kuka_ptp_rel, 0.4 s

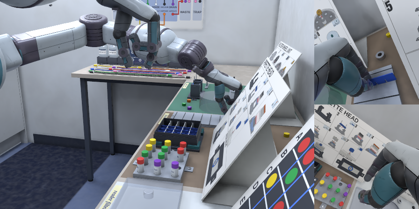R joints 148 21 -80 104 77 -98 82, 688 102 294, 0 0 -100, 100 0 0, 12, tips 22 35 153, 23 81 155, 8 54 93. L joints -29 117 56 86 71 -45 49, 897 532 45, 12 2 -99, -96 -25 -12, 0, tips 21 -49 153, 25 -67 155, 9 -55 93. Torso joints 281. Camera 906 -564 407, -24 92 -30, 97 25 0

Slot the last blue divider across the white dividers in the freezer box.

R: PTP_REL {A1 0.14, A2 -0.10, A3 0.06, A4 -0.13, A5 0.07, A6 -0.09, A7 -0.05}
R: GRIP(12.1)
L: PTP_REL {A1 2.84, A2 -2.90, A3 4.87, A4 -2.22, A5 17.41, A6 0.24, A7 -29.47}
L: SET_thumb({thumb_x 0.2, thumb_y -6.7, thumb_z -2.0})
L: SET_index({index_x 0.4, index_y 5.4, index_z -2.2})
L: SET_middle({middle_x 0.0, middle_y 0.3, middle_z -6.4})
SET_torso({t1 -1.4})
